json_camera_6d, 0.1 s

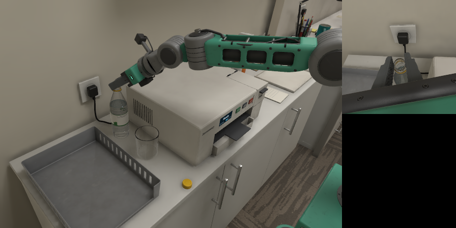R -181 -101 867, -73 25 64, 46 -51 73, 24. Camera 652, 4 -81 -59
{"arm": {"position": [-0.181, -0.101, 0.867], "rotation": [-0.511, -0.820, -0.258, 0.457, -0.514, 0.726], "gripper": 0.024}}

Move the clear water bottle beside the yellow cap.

{"arm": {"position": [-0.181, -0.104, 0.865], "rotation": [-0.511, -0.820, -0.258, 0.457, -0.514, 0.726], "gripper": 0.000}}
